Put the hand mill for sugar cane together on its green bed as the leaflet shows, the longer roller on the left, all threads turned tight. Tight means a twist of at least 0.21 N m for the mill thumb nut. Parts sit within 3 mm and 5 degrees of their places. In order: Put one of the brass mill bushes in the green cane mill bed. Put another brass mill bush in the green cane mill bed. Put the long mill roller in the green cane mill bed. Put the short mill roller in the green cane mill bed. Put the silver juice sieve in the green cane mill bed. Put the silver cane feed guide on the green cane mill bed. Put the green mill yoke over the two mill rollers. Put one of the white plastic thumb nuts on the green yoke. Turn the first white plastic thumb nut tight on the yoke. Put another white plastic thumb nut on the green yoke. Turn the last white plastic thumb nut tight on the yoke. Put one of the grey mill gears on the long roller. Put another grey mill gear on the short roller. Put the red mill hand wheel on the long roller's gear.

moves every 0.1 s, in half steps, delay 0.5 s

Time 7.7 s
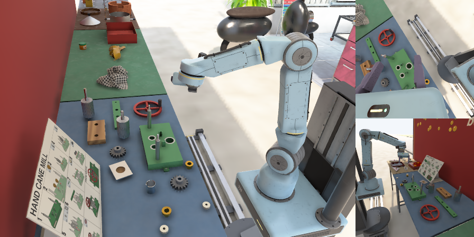C535 R524630497513563577599500484072e596576458

hold
R500504496500508500500
R499512487497518501480
R497522475494536501500
R498534458493558503500
R495548445493576503500
R492558429491592506500
R489560423493600507500
R488556424493596507500e427540537
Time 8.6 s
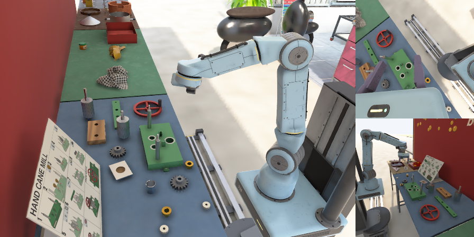C535 R524632494523565573595500470053e590577461

R487554430495590508500e448534541
R487550438496584510500
R486546439497578508500
R484546438499578509500
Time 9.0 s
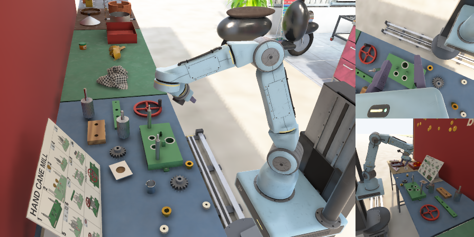C535 R522645478561570537551501414052e571584468

R483546440501578510500
R482544439501578510500
R478546437503584511500
R475550437505590510500
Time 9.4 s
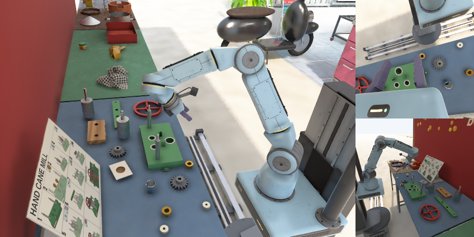C535 R519655464567574496494500400052e562590475

R474552436506592509500
R472552435507592507500
R471552437509594508500
R472552443510592506500
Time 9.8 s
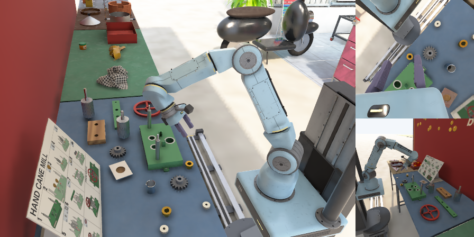C535 R516664452552578466446500416052e563590474

R475550446510590504500
R473550445509592501500
R475550446510594499500e505494458
R479548451508586498500
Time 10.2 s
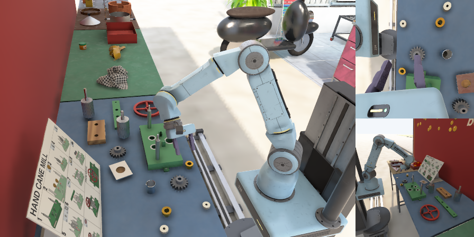C535 R510676438518583447405501469052e568586467

R482542458507574497500
R486534465507562497500
R487532468506558499500
R489534469504556498500
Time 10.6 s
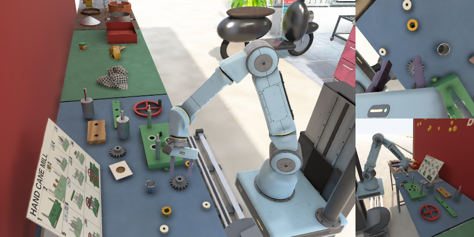C535 R505687426484587453406501534052e570584458

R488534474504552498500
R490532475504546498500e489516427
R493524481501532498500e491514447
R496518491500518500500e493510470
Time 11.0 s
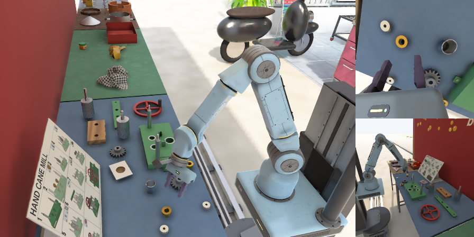C535 R501696417466590472438501578052e567585447

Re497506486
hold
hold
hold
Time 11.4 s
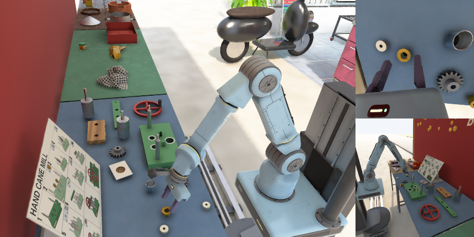C535 R499703413462591484463500593052e564588433

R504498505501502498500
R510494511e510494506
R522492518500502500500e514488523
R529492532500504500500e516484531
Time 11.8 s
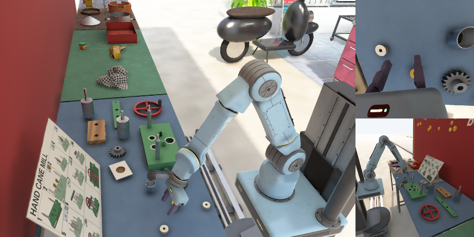C535 R499703412461591485464500593052e564589432

R534498533501504498500
R530506531501504498500
R521510520
R511508509
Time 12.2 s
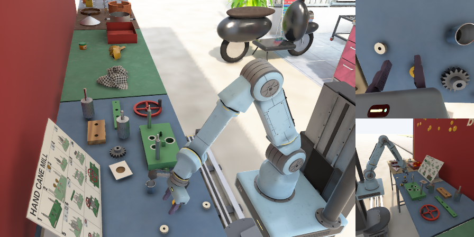C535 R502702415461591486465500594052e566587433

R503506502
hold
hold
hold
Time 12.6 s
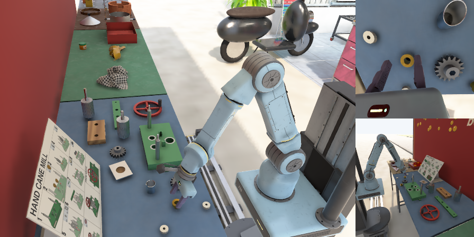C535 R508703421462591487468500595052e567585440

R499506497
R500512493498502499492
R500520493
R499522494500500500500
R499520497
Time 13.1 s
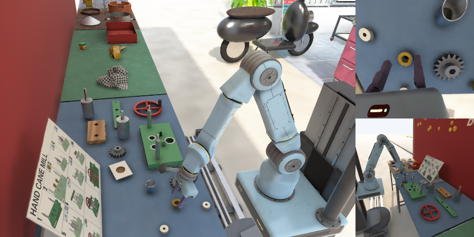C535 R508703421462591487468500595052e566586442

R501514498500500500495
R501506498
R500502496
R500500496
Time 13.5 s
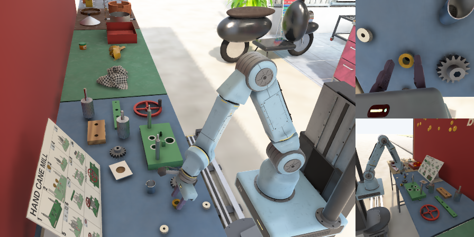C535 R508707420462592487469500595044e562588444

R501500498
hold
R500500500500500500483
hold
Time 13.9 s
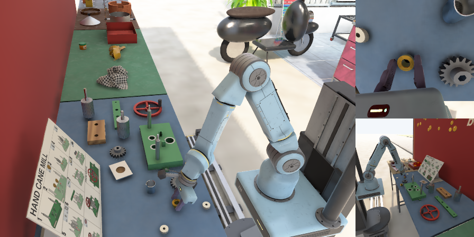C535 R508709419462592487469500595039e559589445

hold
hold
hold
hold
hold
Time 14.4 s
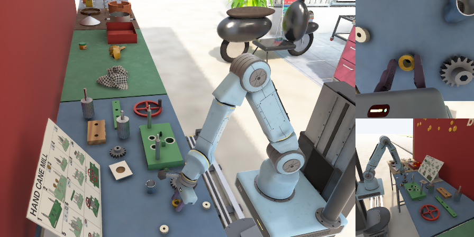C535 R508709419462592487469500595033e560589444

hold
R500492500
R500480504
R496464514500498500500
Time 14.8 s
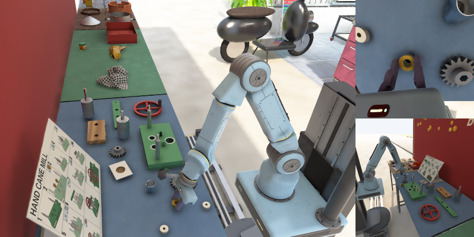C535 R508709419462592487469500595032e559589444

R489452529500496500500
R482440548500494500500
R479434564500494500500
R475432574500492500500
R472432579500492500500
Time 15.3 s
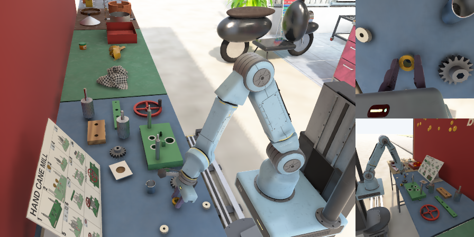C535 R508704421462592487468500595032e564587442

R471430581500492500500
R471432581502492501500
R471432581502492501500
R472432582500492500500
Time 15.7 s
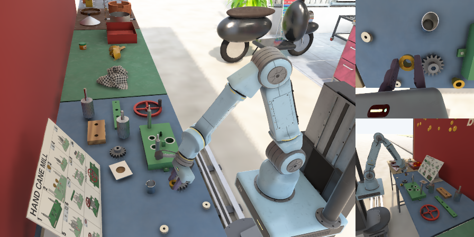C535 R502689435463591484462500593032e575582442

R472438582501490498500
R469444584501490498500
R469462584500490500500e474510533
R469480587500492500500
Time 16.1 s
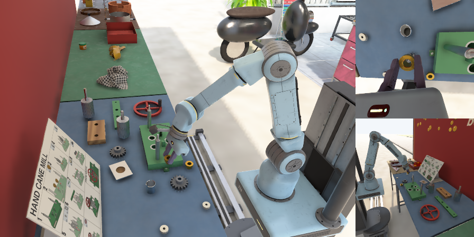C535 R496674452463591482456500590032e580579448

R471514581500492500500
R474544568502492501500
R478570557502494501500
R482588548500494500500
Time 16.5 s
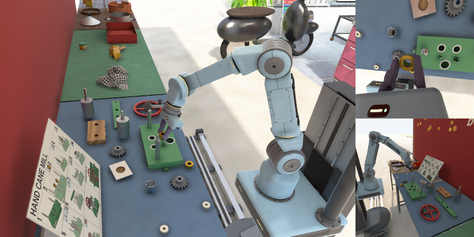C535 R490665468465592480450500587032e577580454

R486594538500496500500
R490592531500496500500
R493578522
R496566514
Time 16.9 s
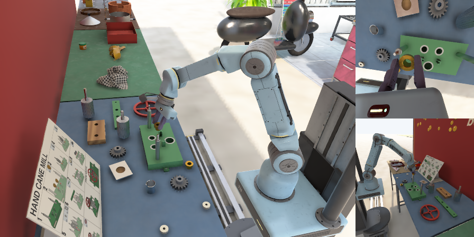C535 R485673484466592478446500584032e565586461

R499544506
R501526503
R500510500
hold
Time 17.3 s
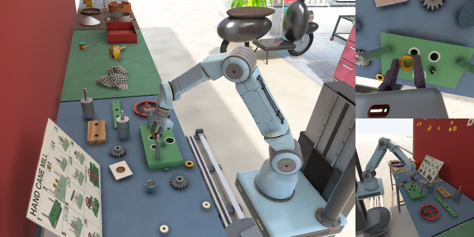C535 R482692490467592477443500582032e554594469

hold
hold
R499500497
R499502497
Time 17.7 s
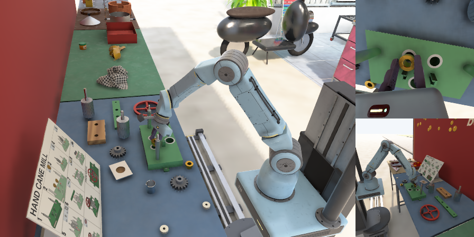C535 R482699491467592477443500582032e551597471

R498506496
R497506498498500499500
R497506498
R500504500
R500506500
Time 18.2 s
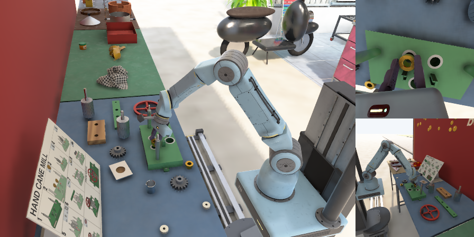C535 R482699491467592477443500582032e550597471

R500506500
R500506500
R502506501
hold
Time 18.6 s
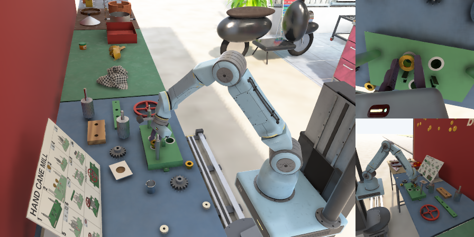C535 R481700491467592476443501582032e550598471

hold
hold
R500504500
R500510500
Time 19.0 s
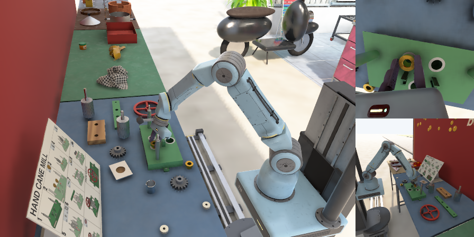C535 R481701491467592476443501582032e549599471

R500514500
R499512497
hold
R500502500
hold
